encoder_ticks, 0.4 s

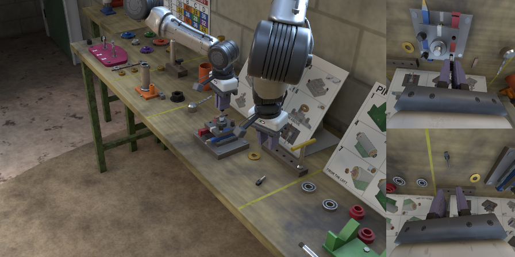R joints -50 31 -31 112 -16 -49 38, 2 -219 139, 16 3 -99, -22 98 -1, 24. L joints -19 18 -66 102 -11 -78 61, 34 28 129, 1 0 -100, 15 99 0, 9. Torso joints 710. Base. Camera -717 -904 818, 47 69 -55, 82 -57 -1
1475,2395,1696,3326,1869,1493,2485,24,1826,2254,1292,3206,1919,1166,2744,9,710,0,0,2048

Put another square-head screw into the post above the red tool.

1475,2395,1696,3326,1869,1493,2485,24,1826,2251,1299,3185,1920,1184,2752,0,710,0,0,2048
